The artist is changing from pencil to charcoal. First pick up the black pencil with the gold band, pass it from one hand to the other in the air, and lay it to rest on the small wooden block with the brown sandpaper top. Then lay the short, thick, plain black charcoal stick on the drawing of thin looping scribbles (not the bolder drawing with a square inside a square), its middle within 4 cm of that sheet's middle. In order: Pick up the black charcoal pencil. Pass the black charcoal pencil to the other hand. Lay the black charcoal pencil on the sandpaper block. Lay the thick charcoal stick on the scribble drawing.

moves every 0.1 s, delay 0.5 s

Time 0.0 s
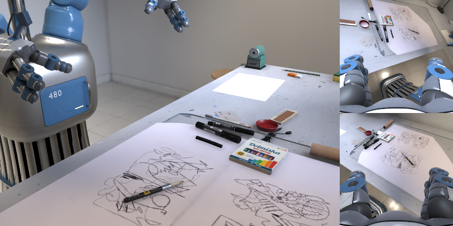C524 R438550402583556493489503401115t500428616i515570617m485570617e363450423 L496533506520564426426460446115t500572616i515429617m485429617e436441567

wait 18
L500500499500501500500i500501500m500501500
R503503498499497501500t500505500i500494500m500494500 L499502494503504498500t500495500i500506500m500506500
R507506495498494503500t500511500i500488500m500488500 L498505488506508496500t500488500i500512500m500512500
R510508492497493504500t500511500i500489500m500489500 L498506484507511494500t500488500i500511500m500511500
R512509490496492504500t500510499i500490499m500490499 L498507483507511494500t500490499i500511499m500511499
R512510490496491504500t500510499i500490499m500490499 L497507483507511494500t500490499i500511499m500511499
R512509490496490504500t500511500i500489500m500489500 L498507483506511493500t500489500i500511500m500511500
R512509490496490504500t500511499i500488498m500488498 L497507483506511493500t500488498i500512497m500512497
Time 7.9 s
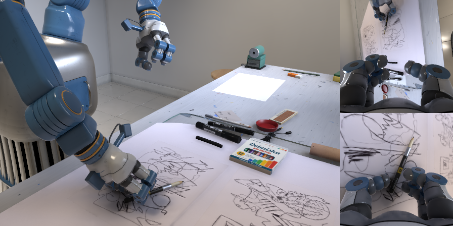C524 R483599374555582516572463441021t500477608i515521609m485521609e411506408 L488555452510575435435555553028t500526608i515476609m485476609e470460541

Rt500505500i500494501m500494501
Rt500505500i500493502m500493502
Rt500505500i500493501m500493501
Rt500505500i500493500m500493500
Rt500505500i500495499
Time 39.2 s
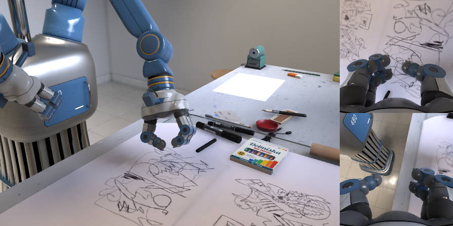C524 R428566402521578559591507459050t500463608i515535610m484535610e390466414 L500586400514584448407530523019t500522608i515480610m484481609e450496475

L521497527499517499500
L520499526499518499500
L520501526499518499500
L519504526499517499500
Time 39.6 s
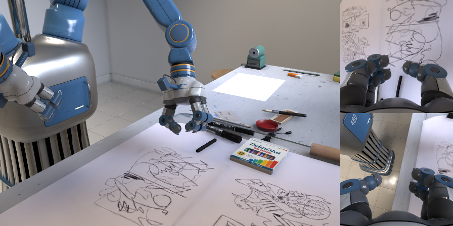C524 R428566402521578559591507459050t500463608i515535610m484535610e390466414 L509583411502584446418532547021t500523608i515479609m484479609e463493485

L517507522499513499500
L513510517499508499500
L506507509
L501502503
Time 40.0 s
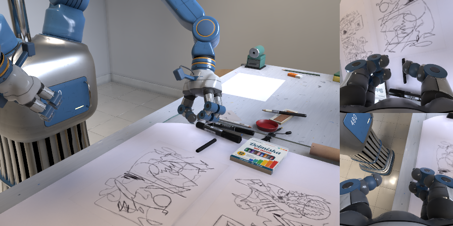C524 R428566402521578559591507458050t500463608i515535610m484535610e390466414 L518582423489583446434534567021t500523608i515479609m484479609e473496494

L500500500
hold
hold
L498508495
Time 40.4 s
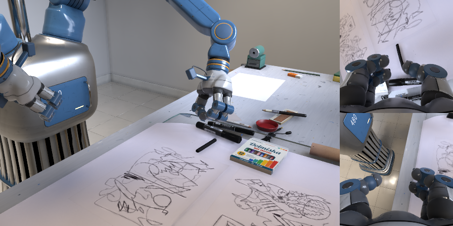C524 R428566402521578559591507458050t500463608i515535610m484535610e390466414 L525586432481583447447536576021t500523608i515479609m484479609e479505500

L495516490501501500500
L494520488
L496519489
L497516492
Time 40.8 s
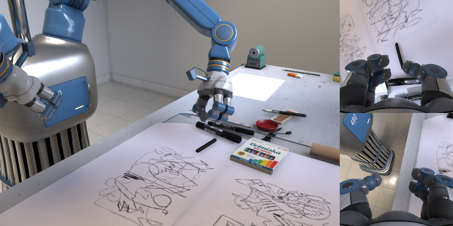C524 R428566402521578559591507458050t500463608i515535610m484535610e390466414 L525586432481583447446536576021t500523608i515479609m484479609e479506500

L498513495
L499510497
L499508498
L499506499
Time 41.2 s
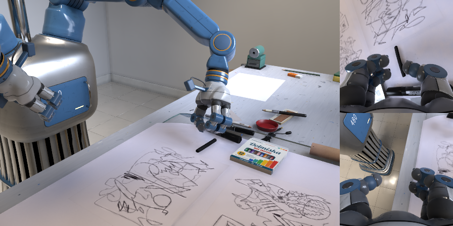C524 R428566401521578559591507458050t500463608i515535610m484535610e390466414 L523593428480583448447535577021t500523608i515479609m484479609e478512498

L500504500
hold
hold
Lt500498500i500502500m500503500
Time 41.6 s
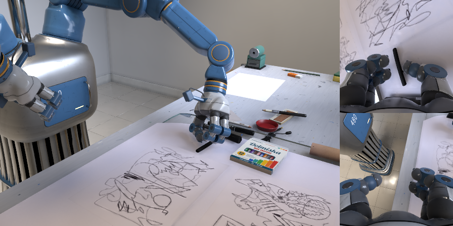C524 R428566402521578559591507458050t500463608i515535610m484535610e390466414 L523598426480583448447535577021t500523608i515479609m484479609e477520496

L500500500t500496500i500505500m500505500
Lt500496501
L499500500t500496501i500505500m500505500
L499500500t500495500i500505500m500505500
L500501500t500495500i500505501m500506502
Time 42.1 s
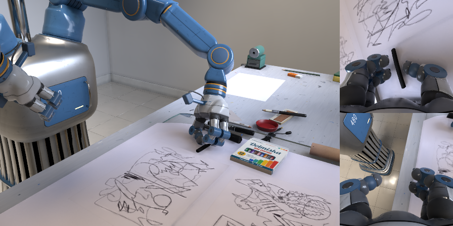C524 R428566402521578559591507458050t500463608i515535610m484535610e390466414 L523600425481583448447535577021t500522607i515479609m484479609e477522496

Lt500495500i500506503m500507503
Lt500495500i500507502m500507501
Lt500495500i500507500m500506499
Lt500495500i500506498m500505498
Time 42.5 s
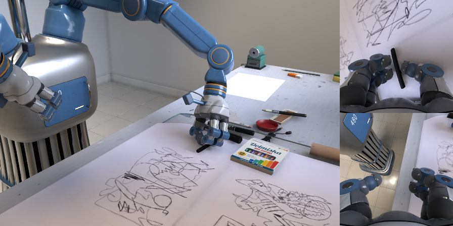C524 R428566402521578559591507459050t500463608i515535610m484535610e390466414 L523600425481583448447535577013t500518608i515483609m484483610e477522496

Lt500495500m500504498
Lt500499499i499500500m500501500
L499499500t500498497i500500499m500502499
L499496500t500496496i500502499m500504498
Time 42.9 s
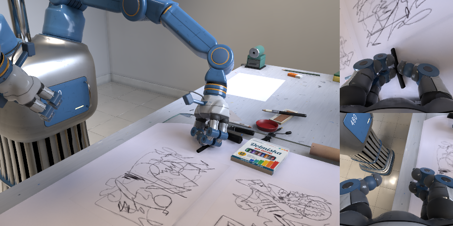C524 R428566402521578559591507459050t500463608i515535610m484535610e390466414 L523600425481583448447536577002t500513608i515488612m485489612e477523496

L499493500t500496496i500502498m500504497
L499489500t500497497i500502499
L500486500t500498499i500500501m502503498
L500486500
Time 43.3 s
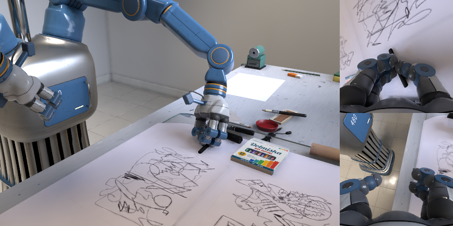C524 R428566402521578559591507458050t500463608i515535610m484535610e390466414 L523600425481583448447536577000t500510609i515493611m485491612e477522496

L500490501
L499496501
hold
hold
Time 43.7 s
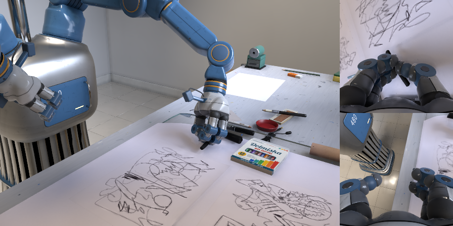C524 R428566402521578559591507459050t500463608i515535610m484535610e390466414 L523597425481583448447536577000t500509608i515494610m483491612e477519496

L495499494500497501500
L490497487501494501500e492491489
L484496480501492501500e488486486
L479496475501489501500e486483484
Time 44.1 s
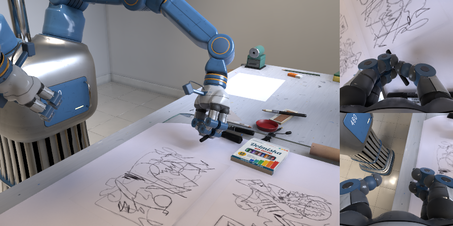C524 R428566402521578559591507459050t500463608i515535610m484535610e390466414 L523593425481583448447536577000t500510608i515494611m484491612e478515496

L475497472502487502500e481484481
L473496469502485502500
L471498467501485502500
L471500468501485503500i500501499
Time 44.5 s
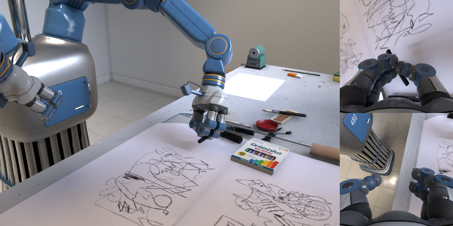C524 R428566402521578559591507459050t500463608i515535610m484535610e390466414 L521593423482583448443534575000t500510608i515494611m484491612e476513494

L471503469501485503500i500500499m502503498
L473504470501486502500
L477506476501490502500t500497498
L482507481500493501500t500498498
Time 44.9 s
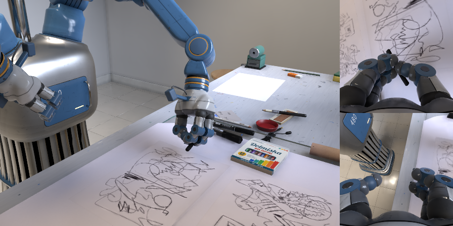C524 R428566402521578559591507458050t500463608i515535610m484535610e390466414 L510591410490584447429531563000t500510608i515494611m484491612e468507486

L488509486500496500500
L491509490
L494508494
L496506496
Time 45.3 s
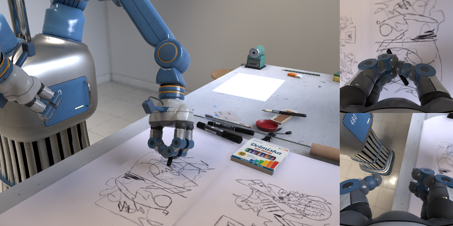C524 R428566402521578559591507459050t500463608i515535610m484535610e390466414 L498592396498585447416527546000t500510608i515494610m484491612e457507477

L498506498
L499504498499500500500
hold
hold
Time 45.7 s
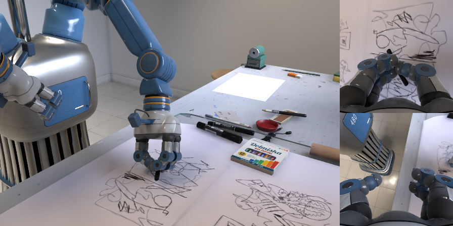C524 R428566402521578559591507458050t500463608i515535610m484535610e390466414 L492596390501585448412526541000t500510608i515494610m485491612e452512473

hold
Lt500499499m501502499
Lt500499500m500501500
Lt500501500i500499501m500499500
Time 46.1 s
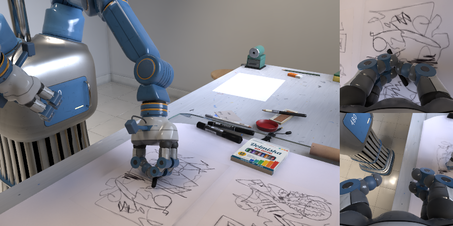C524 R428566402521578559591507458050t500463608i515535610m484535610e390466414 L491599388501585447412526541000t500510608i515494610m485491612e452515473

Lt500502500i500498501m500496499
Lt500503499i500497500m500494499
Lt500505500i500494498m500494498
Lt500510500i500487501m500490498
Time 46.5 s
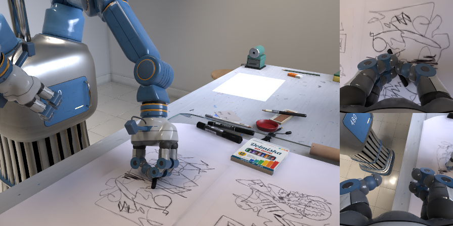C524 R428566402521578559591507459050t500463608i515535610m484535610e390466414 L491599388501585447412526541000t500510608i515494610m485491612e452515473

Lt500514500i500485501m500487499
Lt500516500i500480501m500485499
Lt500519501i500481500m500482502
Lt500518504i500480503m500481505
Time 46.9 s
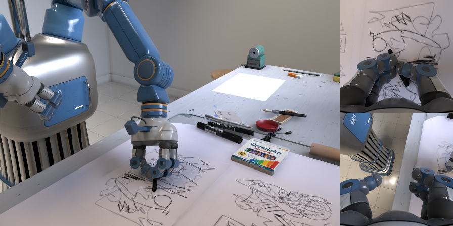C524 R428566402521578559591507459050t500463608i515535610m484535610e390466414 L491599388501585447412526541000t500511608i515493611m484489611e452515473

Li500486503m500487504
Lt500512503
Lt500511502
L498503501t500511502
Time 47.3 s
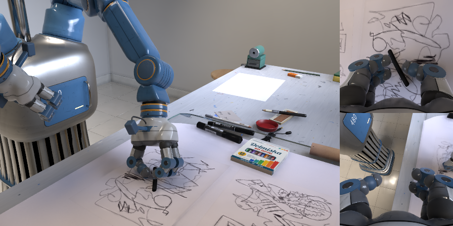C524 R428566402521578559591507459050t500463608i515535610m484535610e390466414 L491599388501585447412526541028t500526608i515476611m484475609e452515473

L498503501t500510502
L498502501t500509502
L498501501t500509502
L498497501t500507501
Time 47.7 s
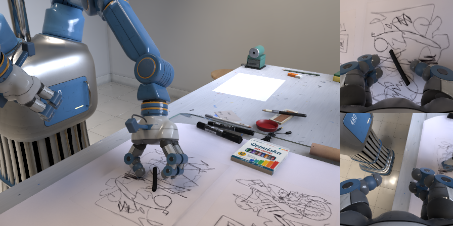C524 R428566402521578559591507458050t500463608i515535610m484535610e390466414 L491598388501585447412526540053t500537611i515461613m484461614e452515473

L499493500
L500485500t500502500
L499476503t500496500
L498469509t500494499
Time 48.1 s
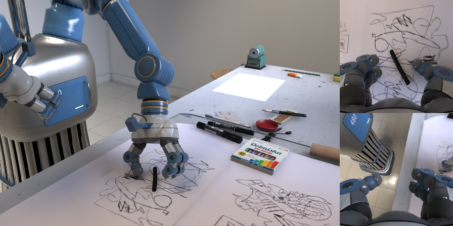C524 R428566402521578559591507459050t500463608i515535610m484535610e390466414 L491597388501585447412526540060t500542612i515460613m484460614e452514473

L496464519
L493464528e497446515
L491468536
L491474538t500499500
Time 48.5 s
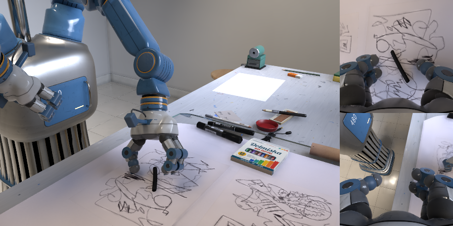C524 R428566402521578559591507459050t500463608i515535610m484535610e390466414 L491594388501585447412526541066t500548613i515460613m484460614e451511473

L492477537
L493480532
L494483524
L497488515
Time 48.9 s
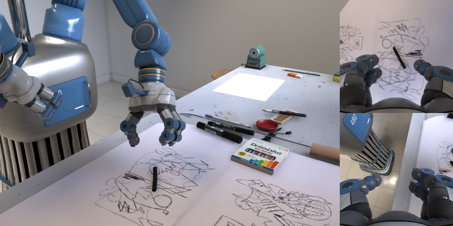C524 R428566402521578559591507459050t500463608i515535610m484535610e390466414 L489580396501585447412526540061t500543612i515460613m484460614e451491477

hold
L500499501
hold
hold
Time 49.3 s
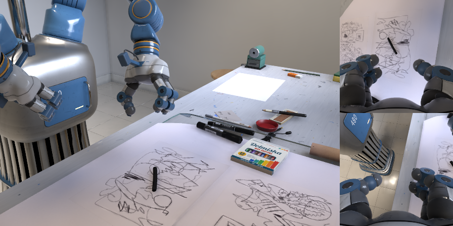C524 R428566402521578559591507459050t500463608i515535610m484535610e390466414 L486569411501585447412527540060t500542612i515460613m484460614e452472489

hold
hold
hold
hold
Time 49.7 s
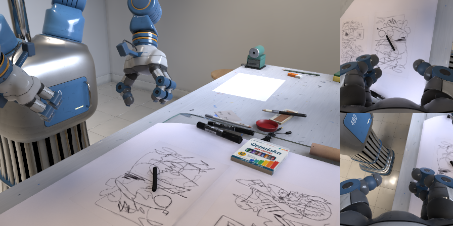C524 R428566402521578559591507459050t500463608i515535610m484535610e390466414 L485566415501585447412526541060t500542612i515460613m484460614e452469492

hold
hold
hold
hold
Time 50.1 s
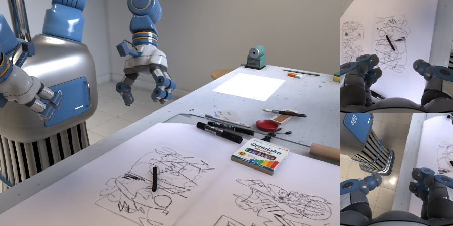C524 R428566402521578559591507459050t500463608i515535610m484535610e390466414 L485566415501585447412526541060t500542612i515460613m484460614e452469492

hold
hold
hold
hold
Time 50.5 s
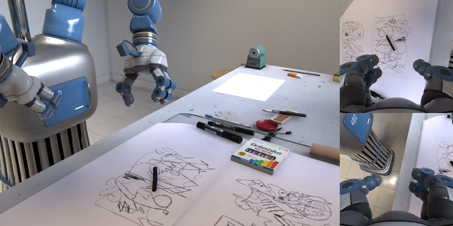C524 R428566402521578559591507458050t500463608i515535610m484535610e390466414 L485566415501585447412526541060t500542612i515460613m484460614e452469492

done
